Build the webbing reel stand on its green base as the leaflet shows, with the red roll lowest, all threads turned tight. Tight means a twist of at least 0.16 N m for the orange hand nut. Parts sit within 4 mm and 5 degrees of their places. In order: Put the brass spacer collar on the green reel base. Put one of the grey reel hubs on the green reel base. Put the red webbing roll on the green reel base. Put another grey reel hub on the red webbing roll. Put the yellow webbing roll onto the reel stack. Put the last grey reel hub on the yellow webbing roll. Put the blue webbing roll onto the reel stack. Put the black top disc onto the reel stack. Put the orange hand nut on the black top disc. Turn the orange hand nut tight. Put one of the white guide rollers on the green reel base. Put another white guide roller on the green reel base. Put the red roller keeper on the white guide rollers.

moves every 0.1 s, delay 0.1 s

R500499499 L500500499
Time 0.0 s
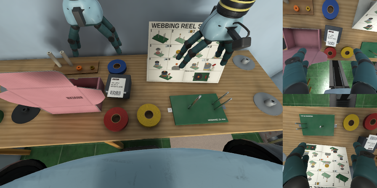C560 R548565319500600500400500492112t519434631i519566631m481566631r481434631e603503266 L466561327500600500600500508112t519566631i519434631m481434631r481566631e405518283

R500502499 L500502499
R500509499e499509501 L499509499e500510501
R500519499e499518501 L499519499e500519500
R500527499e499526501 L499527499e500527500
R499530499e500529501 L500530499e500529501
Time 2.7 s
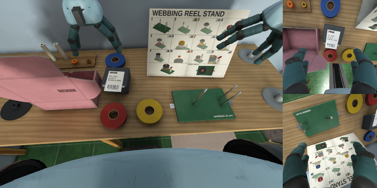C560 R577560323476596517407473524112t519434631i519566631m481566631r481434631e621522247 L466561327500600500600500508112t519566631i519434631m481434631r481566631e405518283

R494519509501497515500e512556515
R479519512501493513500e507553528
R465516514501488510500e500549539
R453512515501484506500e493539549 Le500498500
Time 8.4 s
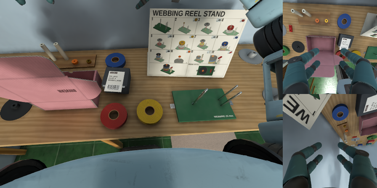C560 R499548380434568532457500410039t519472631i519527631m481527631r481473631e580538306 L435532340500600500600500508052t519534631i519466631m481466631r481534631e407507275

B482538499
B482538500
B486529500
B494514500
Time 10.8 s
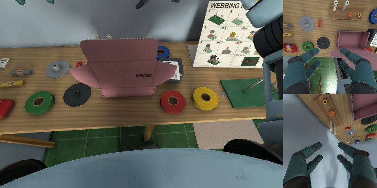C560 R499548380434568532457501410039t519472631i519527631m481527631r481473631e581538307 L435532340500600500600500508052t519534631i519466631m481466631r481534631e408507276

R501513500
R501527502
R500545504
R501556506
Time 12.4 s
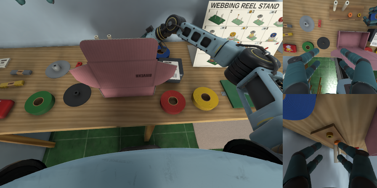C560 R500606387434568531458500409039t519472631i519527631m481527631r481473631e579564306 L435532340500600500600500508052t519534631i519466631m481466631r481534631e407507275

hold
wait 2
Lt500504500i500497500m500497500r500503500
Lt500519501i500481501m500481501r500519501
Lt500538495i500459494m500459494r500541494
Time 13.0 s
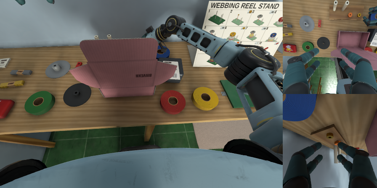C560 R500606387434568531457500410039t519472631i519527631m481527631r481473631e579564306 L435532340500600500600500508055t519536631i519465631m481465631r481535631e407507275

Lt500550485i500451487m500451487r500549487
Lt500543481i500456481m500456481r500544481
Li500472484m500472484r500528484
R500500499
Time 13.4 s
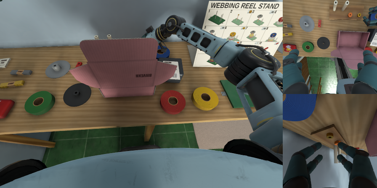C560 R500606387434568531457500410039t519472631i519527631m481527631r481473631e579564306 L435532340500600500600500508112t519589618i519415620m481415620r481585620e407507275

Li500494495m500494495
hold
hold
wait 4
R493508502499500500500
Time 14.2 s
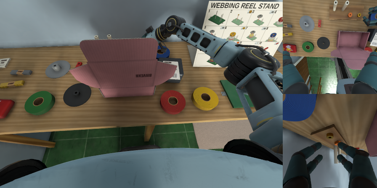C560 R500606387434568531457500410039t519472631i519527631m481527631r481473631e579564306 L435532340500600500600500508112t519594613i519405613m481405613r481595613e407507275

R486517505
R480524508
R478525509
R481522507
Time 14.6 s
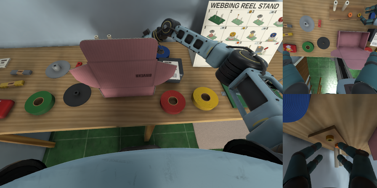C560 R496611390434568530458499409039t519472631i519527631m481527631r481473631e573566307 L435532340500600500600500508112t519594613i519405613m481405613r481595613e407507275

R485517505
R491510502
hold
hold
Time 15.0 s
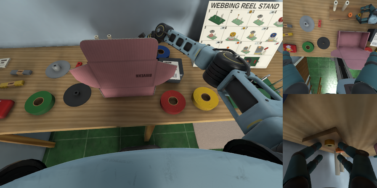C560 R491617392434568530458499409039t519472631i519527631m481527631r481473631e564568308 L435532340500600500600500508112t519594613i519405613m481405613r481595613e407507275

Rt500505500i500495500m500495500r500505500
hold
Rt500505500i500495500m500495500r500505500
Rt500505500i500495500m500494500r500505500
Rt500505500i500494500m500495500r500505500
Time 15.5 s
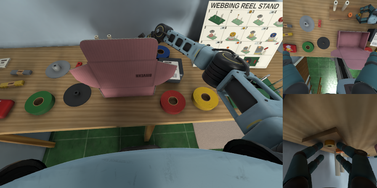C560 R491617392434568531458500409031t518477631i519523631m481523631r481477631e564568308 L435532340500600500600500508112t519594613i519405613m481405613r481595613e407507276

Rt500505500m500495500r500505500
Rt500505500i500494500m500495500r500505500
Rt500501500i500499500m500495500r500505500
Rm500495500r500505500
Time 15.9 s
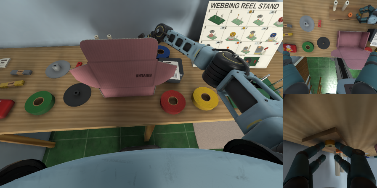C560 R491617392434568531458500409023t518481631i519520632m481518631r481482631e564568308 L435532340500600500600500508112t519594613i519405613m481405613r481595613e407507276

Rm500495500r500505500
Rm500495500r500505500
Rm500495500r500505500
Rm500495500r500505500
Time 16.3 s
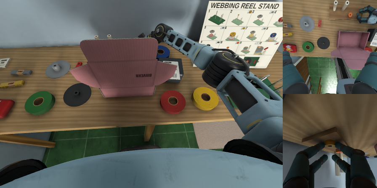C560 R491617392434568531457500409023t518481631i519520632m481512631r481488631e564568308 L435532340500600500600500508112t519594613i519405613m481405613r481595613e407507276

Rm500495500r500505500
Rm500495500r500505500
Rt500506498i500492497m500494497r500506497
Rt500510496i500484494m500488493r500512493
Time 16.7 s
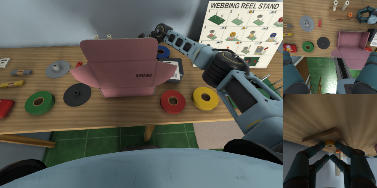C560 R491617392434568531457500409023t518481631i519520632m481507631r481492631e564568308 L435532340500600500600500508112t519594613i519405613m481405613r481595613e407507276

Rt500514494i500478491m500482489r500518489
Rt500509497i500485495m500489494r500511494
Rt500507498i500487496m500491496r500509496
Rt500505499i500490497m500494497r500506497
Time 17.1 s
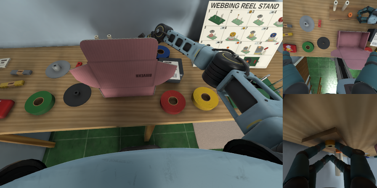C560 R491617392434568531458499409019t518483630i519518631m481505630r481494630e564568308 L435532340500600500600500508112t519594613i519405613m481405613r481595613e407507276

hold
hold
hold
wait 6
R506486497 L497505501499504500500t500487509i500513509m500513509r500487509
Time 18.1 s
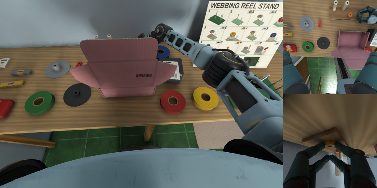C560 R491617392434568531457500409020t518482631i519518631m481506630r481494630e564568308 L435532340500600500600500508112t519594613i519405613m481405613r481595613e407507276

R513472493500501500500 L493511503497508500500r500486509
R524458488 L488519505494513500500i500512508m500512508r500488507e502508508
R534452483t500507498m500493497r500507497 L486524506493517500500t500491506i500511507m500511507r500490506e504507510
R545455478500501500500t500508497i500488496m500491495r500509495 L484527508492519501500t500491505i500510506m500510506r500490506e505509512
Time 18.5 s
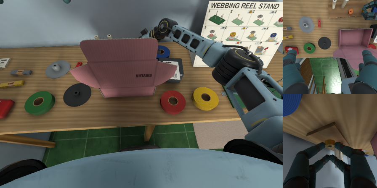C560 R495609390434569532456500410020t518482631i519518631m481506630r481494630e571566308 L433536341500600496600500499112t519582622i519417621m481417621r481582622e407509277

R553461474500501500500t500509497i500486495m500489495r500511495 L483528508492520501500i500509505m500509505r500488507e505512514
R558470472500502500500t500510496i500484494m500487493r500513493 L483529509492520502500t500484506i500514507m500514507r500487507e506514516
R561478470t500511496i500482493m500485492r500515492 L482529509492520502500t500488505i500512505m500513505r500488505e507515516
R563482469499502500500t500512495i500480492m500484491r500516491 L482529509492520503500i500511504m500511504r500489503
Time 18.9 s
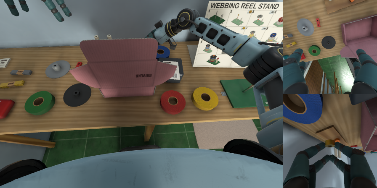C560 R512597382435568534454501411019t518483630i519518631m481505630r481494630e590560302 L427545345497599486597500476112t519568629i519430628m481430628r481569629e408512280

R564484469 L482529508493520503500t500488501i500509502m500510502r500489501
R564485469500502500500 L483529508493520504500t500487501i500514501m500514501r500487501
R563486469 L482529508493520504500t500488500i500513500m500513500r500488500
R563487468500502500500 L482529508493520504500t500488500i500512500m500512500r500488500
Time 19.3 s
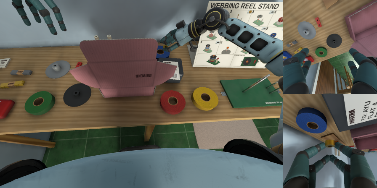C560 R533592372436568535452500412019t518483630i519518631m481505630r481494630e607558290 L421555348490597479589500454094t519553631i519443631m481444631r481556631e410517285

R563487468 L482529508493520505500t500489500i500511500m500512500r500489500
R563488468499502500500 L483529508494520505500t500488500i500512500m500512500r500488500
R563488468499502500500 L482529508494520506500t500489500i500512500m500512500r500488500
R563488468499502500500 L482529508495520506500t500495500i500511500m500510500r500490500
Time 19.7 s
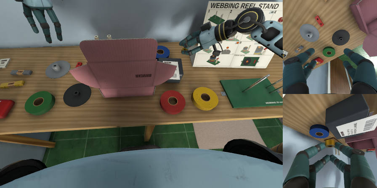C560 R553588362437568537450500414019t518483630i519518631m481505630r481494630e619555274 L415565351479595475576499435067t519540631i519457631m481457631r481542631e412522289

R563488467500502500500 L482529508495520506500t500496500i500505500m500505500r500495500
R563488467500502500500 L482529508495520507500t500499500i500501500m500501500r500499500
R563489467500502500500 L482529508495520507500t500492499i500509499m500509499r500491499
R563489467500502500500 L483529508496520507500t500499500i500501500m500501500r500499500
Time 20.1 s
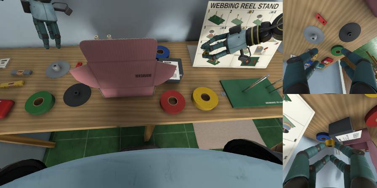C560 R574584351438568539447500415019t518483630i519518631m481505630r481494630e625550257 L408574354467591475560500420055t519535631i519463631m481464631r481536631e414526292

R563490467e504490461 L482529507496520507500t500493498i500512498m500512498r500488498
R563490467500502500500e502494464 L482529507497520507500t500503500i500499500m500498500r500502500
R563490466500502500500 L482529507497520508500
R563491466500502500500 L482529508498520508500
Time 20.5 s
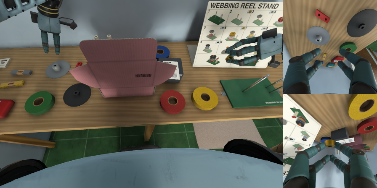C560 R594581341439568540445500416019t518483630i519518631m481505630r481494630e627546243 L402584357454587479540500408045t519531630i519470630m481470630r481530631e413530293

R563492465499502499500 L482529508498520508500
R562492466500502499500 L482529508499520508500
R560494467500502499500 L481530507499520508500
R549502472500502500500 L481530506499520508500e487515496
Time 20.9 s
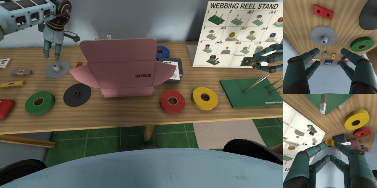C560 R615579330440568542443500418019t518483630i519518631m481505630r481494630e626544234 L396594361443581489519500402051t519534631i519467631m481466631r481533631e411533293

R536510479 L480530506500520508500e483518494
R520512487 L479529504500518507500e483518494
R509507494 L480526503501514506500
Rt500507498i500485495m500490495r500510495 L486518500500509503500
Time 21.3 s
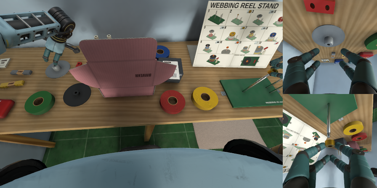C560 R626581324440568543442500419019t518483630i519518631m481505630r481494630e626544231 L390603363435576502497500400051t519534631i519467631m481466631r481534631e407538292

Rt500504500i500490497m500494498r500506498
L497503499
Rt500505498i500491497
Rt500506498
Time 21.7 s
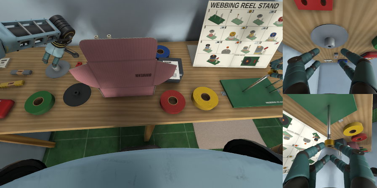C560 R627582323440568543442500419020t518482631i519517631m481506630r481494630e626544231 L387606363433574505491499400051t519534631i519467631m481466631r481534631e404540291

hold
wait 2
R499498499 L498499498
hold
hold
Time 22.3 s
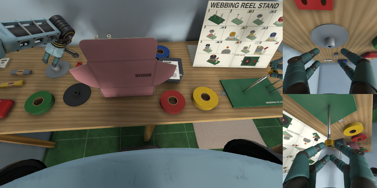C560 R627581323441568543442500419020t518482631i519518631m481506630r481494630e626544231 L387606363434575505491500400051t519534631i519467631m481466631r481534631e404540291

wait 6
R499499499
R499500500
R499502500
R499504500
R499505500
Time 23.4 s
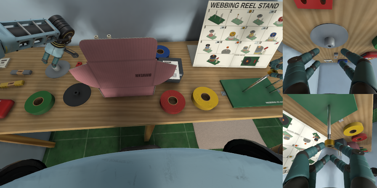C560 R627582324440568542442500419020t518482631i519518631m481506630r481494630e626544231 L387606363434575505491500400051t519534631i519467631m481466631r481534631e404540291

R499505500
R499506500
R499506499
R499506499
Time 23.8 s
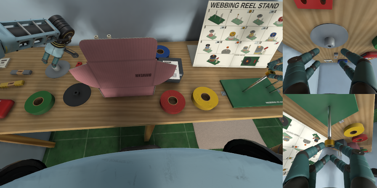C560 R627584324440568543442500419020t518482631i519518631m481506630r481494630e626544232 L387606363434575505491500400051t519534631i519467631m481466631r481534631e404540291

R499506499
R499505499
R500505499
R500505499
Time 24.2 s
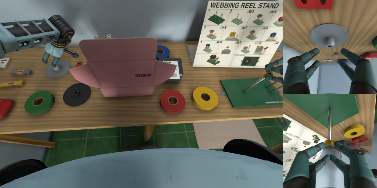C560 R627586324440568542442500419020t518482631i519518631m481506630r481494630e626544232 L387606363434575505491500400051t519534631i519467631m481466631r481534631e404540291

R499505499
hold
hold
hold
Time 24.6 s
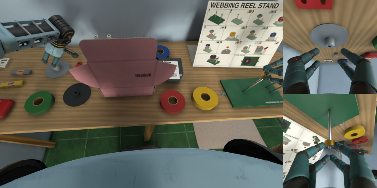C560 R627588324441568543442500419020t518482631i519518631m481506630r481494630e626544232 L387606363434575505491500400051t519534631i519467631m481466631r481534631e404540291

hold
R499511498
R499523498
R500533499
R500538499t500507497m500493496r500507496
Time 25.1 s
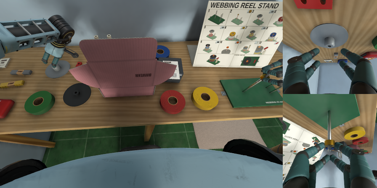C560 R627591324440568543442500419020t518482631i519517631m481506630r481494630e626544232 L387606363434575505491500400051t519534631i519467631m481466631r481534631e404540291

R500539499t500509497i500489496m500491495r500509495
R499540498t500510496i500487495m500489494r500511494
R499539498t500510496i500484494m500487493r500513493
R499538498t500512496i500482493m500486492r500515492
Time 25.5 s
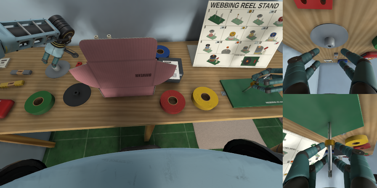C560 R627604324440568542442500419019t518482631i519518631m481506630r481494630e626546235 L387606363434575505491500400051t519534631i519467631m481466631r481534631e404540291

R500532499i500480492m500484491r500516491
R500525499t500509497i500485495m500488494r500512494
R500515499t500503499i500495498m500496498r500504498
Rt500499500i500501500m500501500r500499500
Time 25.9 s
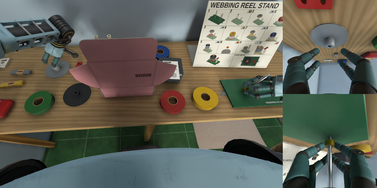C560 R627615324440568543442500419019t518483630i519518631m481505630r481494630e627547238 L387606363434575505491500400051t519534631i519467631m481466631r481534631e404540290

Rt500497500i500503500m500503500r500497500
Rt500495500i500505500m500505500r500495500
Rt500488500i500512500m500518501r500482501
Rt500490500i500514500m500518501
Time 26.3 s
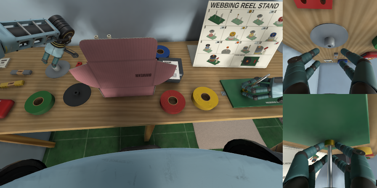C560 R627617324440568543442500419024t518479631i519520631m481508630r481491630e627548239 L387606363434575505491500400051t519534631i519467631m481466631r481534631e404540291

Rt500496500i500514500m500515501r500486501
Rt500501500i500510500r500493500
Ri500507500r500496500
Ri500504500
